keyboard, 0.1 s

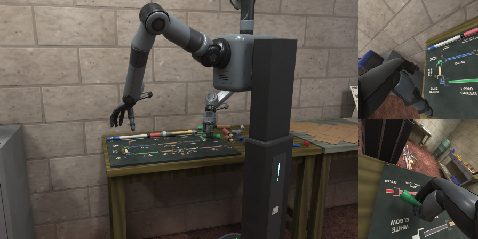R 181 482 1659, 2 100 0, -30 0 -95, 13, tips 17 30 123, 25 59 125, 6 59 124, -14 42 57. L -258 362 1412, -1 100 0, 72 0 -69, 96, tips 17 13 122, 29 -106 123, 6 -107 125, -18 -107 121. Base. Camera 543, 0 23 97, 100 0 0

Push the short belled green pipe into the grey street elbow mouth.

R> a3 f9 e1 x13
